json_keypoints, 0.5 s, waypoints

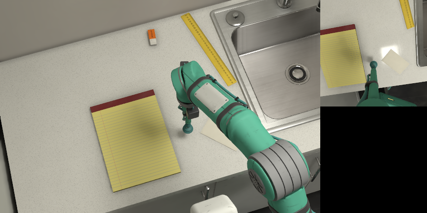R 413 328 52, 0 1 -100, 51 -86 0, 40. Camera -244 202 1559, 42 14 -90, 24 -97 -3
{"arm": {"points": [412.7, 327.9, 172.3, 397.5, 354.3, 52.5, 428.1, 302.7, 52.2]}}

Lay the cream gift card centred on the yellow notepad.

{"arm": {"points": [448.0, 218.5, 153.7, 432.7, 244.4, 33.7, 463.2, 192.8, 33.7]}}
